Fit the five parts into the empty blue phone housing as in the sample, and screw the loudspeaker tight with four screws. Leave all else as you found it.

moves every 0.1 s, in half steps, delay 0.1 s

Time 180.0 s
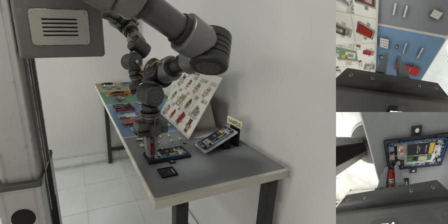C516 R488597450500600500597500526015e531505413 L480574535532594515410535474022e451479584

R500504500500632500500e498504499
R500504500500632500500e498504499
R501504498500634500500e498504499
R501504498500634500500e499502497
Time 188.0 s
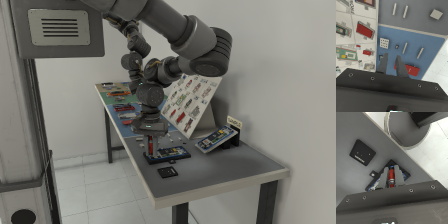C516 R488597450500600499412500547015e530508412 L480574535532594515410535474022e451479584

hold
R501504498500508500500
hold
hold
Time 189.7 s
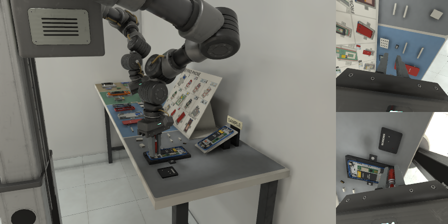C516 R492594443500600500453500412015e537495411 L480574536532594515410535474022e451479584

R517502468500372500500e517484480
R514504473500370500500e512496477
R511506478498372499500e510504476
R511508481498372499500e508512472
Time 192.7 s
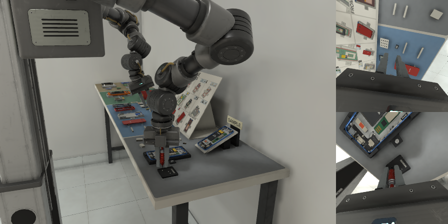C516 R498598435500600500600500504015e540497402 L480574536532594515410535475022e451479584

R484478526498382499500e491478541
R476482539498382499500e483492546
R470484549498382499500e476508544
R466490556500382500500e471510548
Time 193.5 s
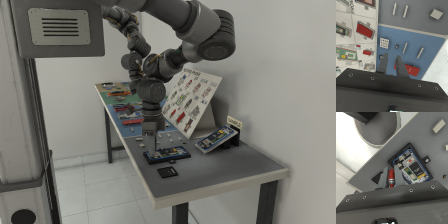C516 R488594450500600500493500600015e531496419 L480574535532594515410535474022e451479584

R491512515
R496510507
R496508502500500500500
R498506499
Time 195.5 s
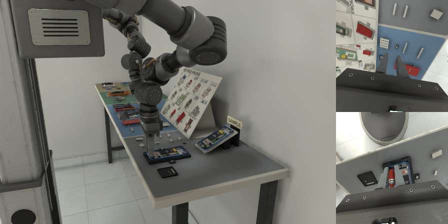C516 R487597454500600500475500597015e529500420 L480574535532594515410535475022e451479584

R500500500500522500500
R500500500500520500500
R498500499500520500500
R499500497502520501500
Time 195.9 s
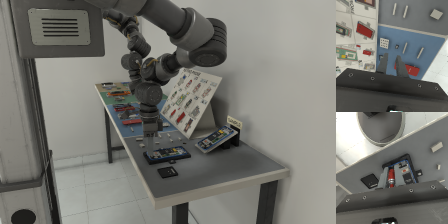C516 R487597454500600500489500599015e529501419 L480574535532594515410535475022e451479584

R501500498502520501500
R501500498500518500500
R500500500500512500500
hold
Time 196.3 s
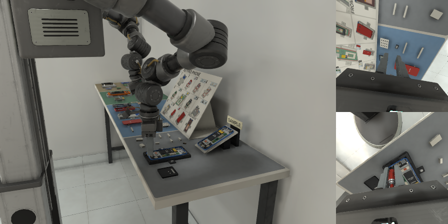C516 R487597453500600500502500600015e529502418 L480574535532594515410535475022e451479584

hold
hold
hold
R500498500500454500500
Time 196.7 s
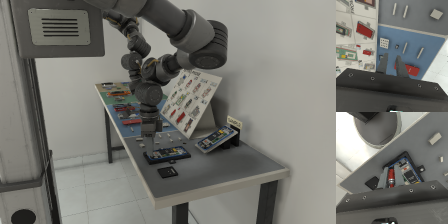C516 R487597453500600500503500600015e529502418 L480574535532594515410535475022e451479584

R500496500498416499500
R500496500498426499500
R499498502500466500500
hold
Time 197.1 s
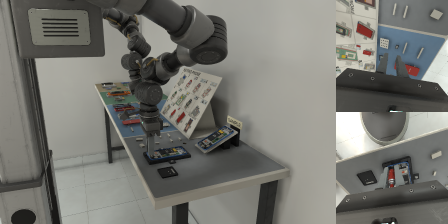C516 R487596454500600500463500593015e529498421 L480574535532594515410535475022e451479584

R499502497500502500500
R499502497500508500500
R500502500500516500500
R499502502500520500500
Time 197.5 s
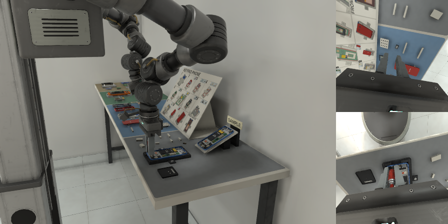C516 R486597453500600500465500594015e529499421 L480574535532594515410535475022e451479584

R500500500500520500500
R500500500500520500500
R500500500500522500500
R500500500500522500500
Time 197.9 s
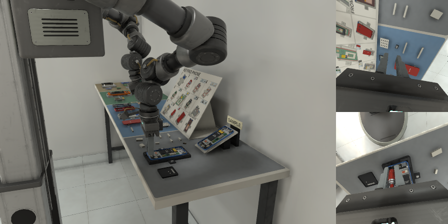C516 R486597454500600500479500598015e529500420 L480574535532594515410535475022e451479584

R500500500500520500500
R500500500500520500500
R500500500500520500500
R501500498500520500500
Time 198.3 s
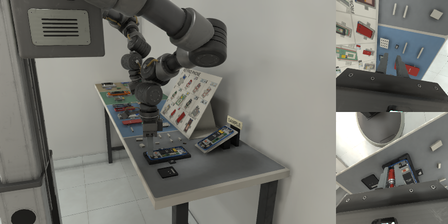C516 R486597454500600500493500600015e529501419 L480574535532594515410535475022e451479584

R501500498500520500500
R500500500500520500500
R500500500501520498500
R500500500
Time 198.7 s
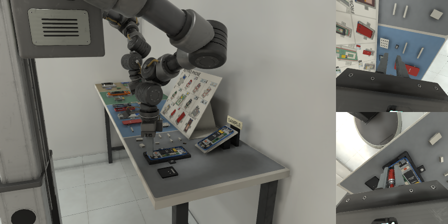C516 R487597454500600499507501600015e529502419 L480574535532594515410535475022e451479584

hold
hold
hold
hold
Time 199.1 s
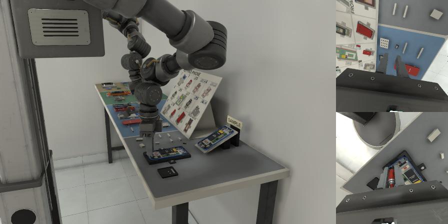C516 R487597454500600500510500599015e529502418 L480574535532594515410535475022e451479584

R498498499499454502500
R498498499499416502500
R498498499500426500500
R498498499500466500500
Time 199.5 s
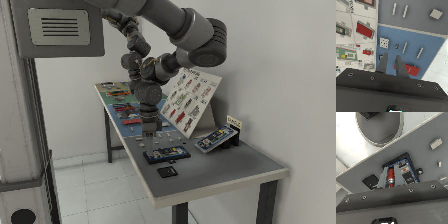C516 R486597453500600500476500597015e529499421 L480574535532594515410535475022e451479584

R500500500
R500500500500502500500
R500502500500508500500
R498500499500516500500
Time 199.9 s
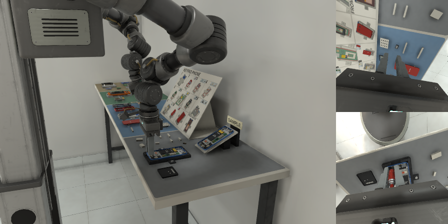C516 R486597454500600500470500595015e529499421 L480574535532594515410535475022e451479584

R500500500500520500500
R500500500500520500500
R500500500500520500500
R501500498500520500500
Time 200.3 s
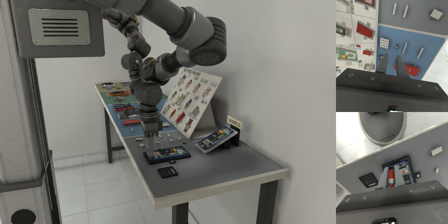C516 R486597454500600499482501598015e529500420 L480574535532594515410535475022e451479584

R501500498500520500500
R500500500500520500500
R500500500500522500500
R500500500500522500500
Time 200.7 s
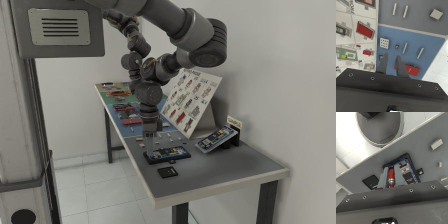C516 R486597454500600499496501600015e529501419 L480574535532594515410535475022e451479584

R500500500501520498500
R500500500501520498500
R498500499500520500500
R498500499500518500500
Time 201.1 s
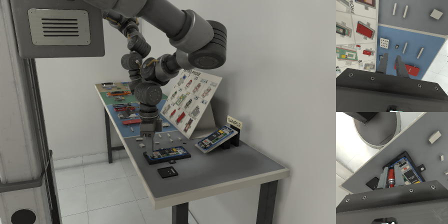C516 R486597454500600500510500599015e529502419 L480574535532594515410535475022e451479584

R500500500500512500500
hold
hold
hold
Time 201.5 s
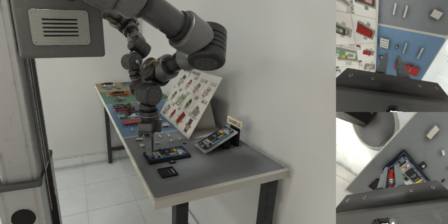C516 R486597454500600500518500598015e529503418 L480574535532594515410535475022e451479584

hold
R501500498500458500500
R501500498500424500500
R501500498500440500500
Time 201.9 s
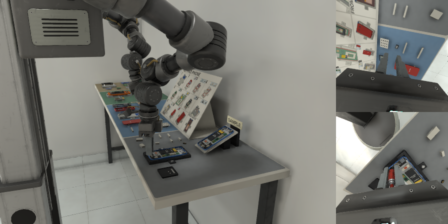C516 R486597454500600500501500600015e529501419 L480574535532594515410535475022e451479584

R500500500500484500500
R500500500500514500500
R500500500500520500500
R498500499500520500500
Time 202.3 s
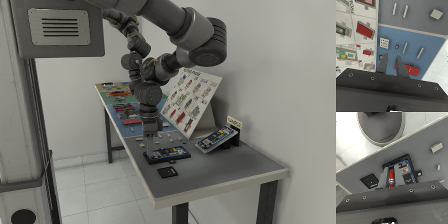C516 R487597453500600500489500599015e529501420 L480574535532594515410535475022e451479584

R498500499500520500500
R500500500502522501500
R500500500502522501500
R500500500500520500500
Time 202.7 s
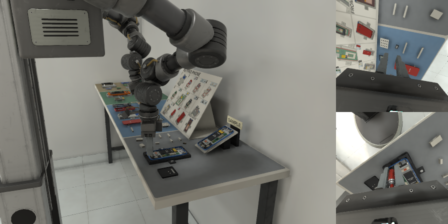C516 R486597454500600500503500600015e529502418 L480574535532594515410535475022e451479584

R500500500500520500500
R500500500500520500500
R500500500500520500500
hold
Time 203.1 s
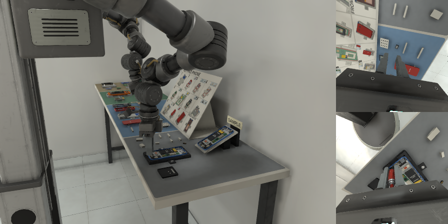C516 R486597454500600500517500599015e529503418 L480574535532594515410535475022e451479584

hold
hold
hold
hold
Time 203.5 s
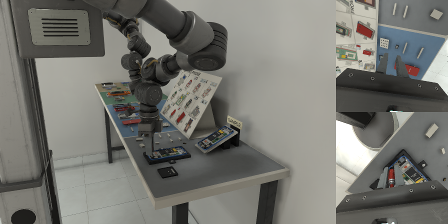C516 R486597454500600500521500598015e529503418 L480574535532594515410535475022e451479584

R501500498500458500500
R501500498500424500500
R501500498500440500500
R498500499500486500500
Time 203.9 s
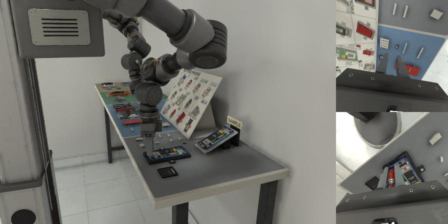C516 R487597453500600500489500599015e529500419 L480574535532594515410535475022e451479584

R498500499500514500500
R500500500500520500500
R500500500500520500500
R500500500500522500500
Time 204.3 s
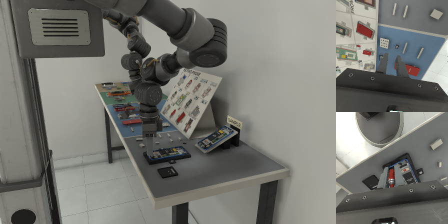C516 R486597453500600500496500600015e529501419 L480574535532594515410535475022e451479584

R500500500500522500500
R500500500500520500500
R500500500500520500500
R499500497500520500500
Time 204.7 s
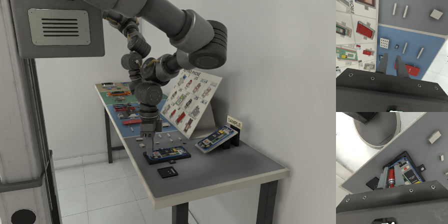C516 R486597454500600500510500599015e529502418 L480574535532594515410535475022e451479584

R501500498500520500500
R500500500500518500500
R500500500500512500500
R500500500500506500500
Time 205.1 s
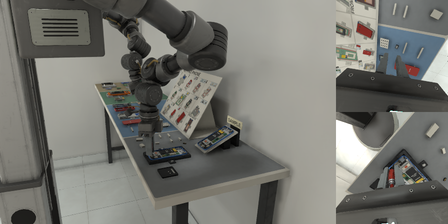C516 R486597453500600500523500597015e529503418 L480574535532594515410535475022e451479584

hold
hold
hold
R498500499500452500500
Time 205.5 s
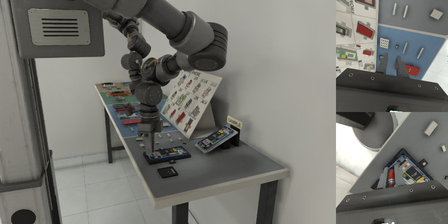C516 R487597453500600500525500597015e529503418 L480574535532594515410535475022e451479584

R498500499500418500500
R500500500500470500500
R500500500500558500500
R500500500500612500500
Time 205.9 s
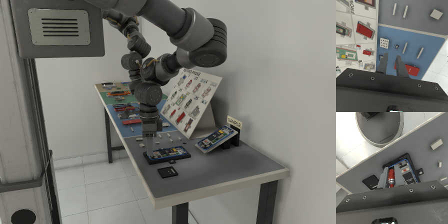C516 R486597454500600500501500600015e529502418 L480574536532594515410535475022e451479584

R501502498500624500500e497524482
R500502500500626500500e497516489
R500502500500624500500e498512492
R500502500501626498500e499504497
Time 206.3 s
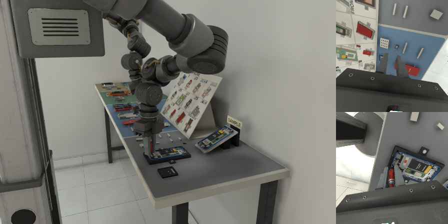C516 R486597453500600500575501566015e528506416 L480574535532594515410535475022e451479584

R500502500501624498500e501496503
R500502500500626500500e499500502
R500502500502626501500e500500500
R501502498500626500500e498504499
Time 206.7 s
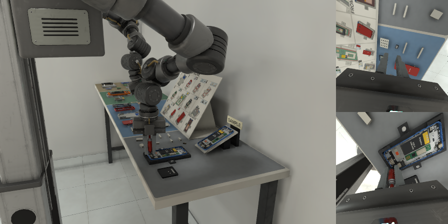C516 R486597454500600500599500488015e528506416 L480574535532594515410535474022e451479584

R501502498500626500500e500500500
R501502498500624500500e498504499
R500502500500624500500e500500500
R500502500500626500500e500502500
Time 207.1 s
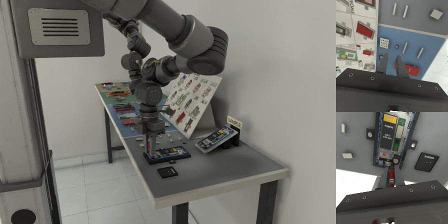C516 R486597454500600500556500417015e528506416 L480574535532594515410535475022e451479584

R501502498500626500500e499498502
R501502498500626500500e498502499
R501502498500626500500e500500500
R500502500500626500500e500502500
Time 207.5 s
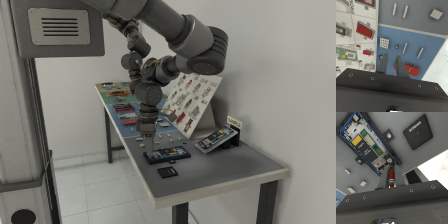C516 R486597454500600500475500403015e528506416 L480574535532594515410535475022e451479584

R500502500500626500500e500500500
R500502500500626500500e498504499
R501502498500624500500e500500500
R499502497500624500500e501502498
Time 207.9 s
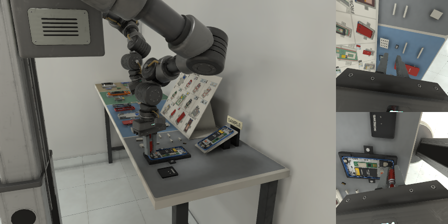C516 R486597454500600500410500456015e528506416 L480574535532594515410535474022e451479584

R500502500500624500500e500500500
R500502500500626500500e499504497
R500502500500618500500
R499502497500578500500
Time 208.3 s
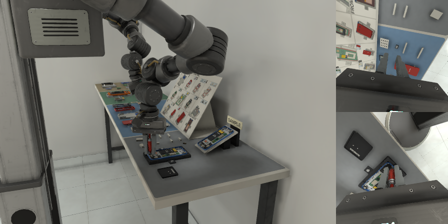C516 R487597454500600500407500538015e528507415 L480574535532594515410535475022e451479584

R500502500500534500500
R500502500
hold
hold
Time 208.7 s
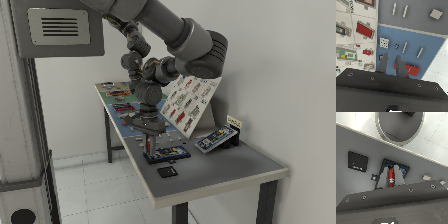C516 R486597453500600499420500559015e528508414 L480574535532594515410535475022e451479584

R500500500
R500496500501492498500
R500496500500450500500e505482510
R500498500500404500500
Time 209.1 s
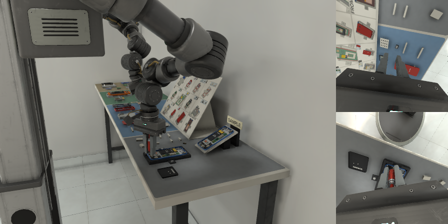C516 R486597453500600500417500556015e528507415 L480574535532594515410535475022e451479584

R500500500500376500500e508464521
R498500499500370500500
R500498500500370500500
R501498498500368500500e502486508
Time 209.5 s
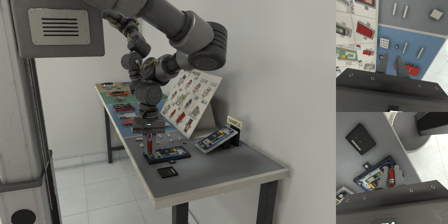C516 R486597453500600500403500478015e529501419 L480574535532594515410535475022e451479584

R500498500500368500500e501502498
R500500500500368500500
R500500500498368499500e500502500
R502500501498368499500
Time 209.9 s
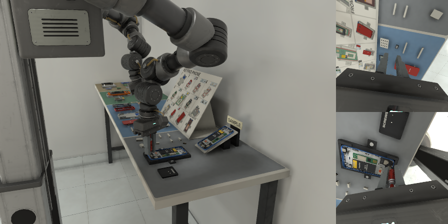C516 R486596453500600500456500410015e529500420 L480574535532594515410535474022e451479584

R500500500500368500500e501504494
R500498500500370500500e500502496
R498500499500368500500e500508493
R500500500500368500500e499498502
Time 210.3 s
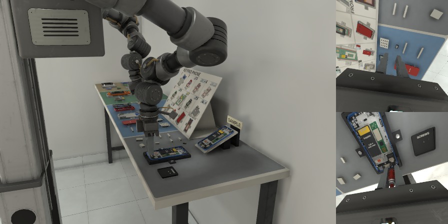C516 R487596454500600500543500409015e529500419 L480574536532594515410535475022e451479584

R500500500500368500500e500500500
R500500500500370500500e501502498
R498500499500370500500e500500500
R498500499500370500500e499504497
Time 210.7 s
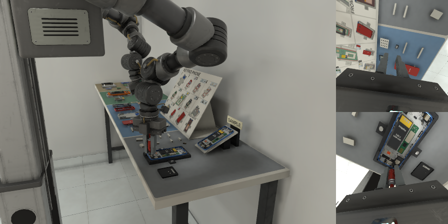C516 R486597454500600500597500476015e529500419 L480574536532594515410535474022e451479584

R500498500500368500500
R500500500500368500500e500502500
R500498500500368500500e500500500
R499500497500368500500e500506496
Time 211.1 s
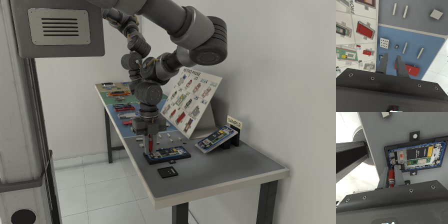C516 R486596454500600500579500561015e529500419 L480574535532594515410535475022e451479584

R501500498500370500500e497502501
R501500498500370500500e501500498
R500500500500370500500
R500500500498376499500
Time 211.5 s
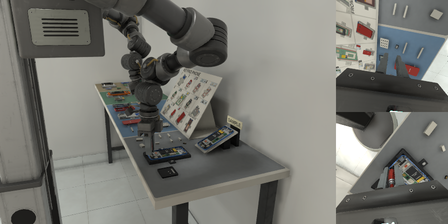C516 R486596453500600500503500600015e529499420 L480574535532594515410535475022e451479584

R500500500498418499500
hold
R500500500500498500500
R500500500502510501500
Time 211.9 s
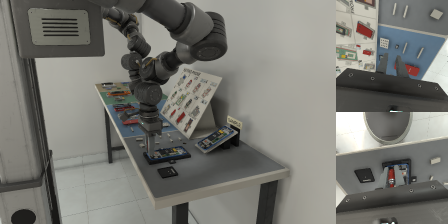C516 R486597454500600499457501590015e529497422 L480574536532594515410535474022e451479584

R500500500502514501500
R500500500500516500500
R500500500500516500500
R500500500500516500500
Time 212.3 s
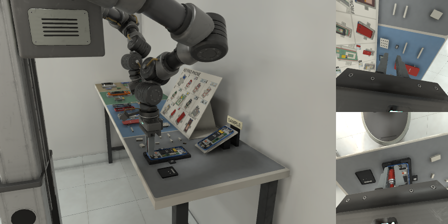C516 R486597454500600500466500594015e529498422 L480574535532594515410535475022e451479584

R499500497500516500500
R499500497500516500500
R501500498500516500500
R500500500500514500500
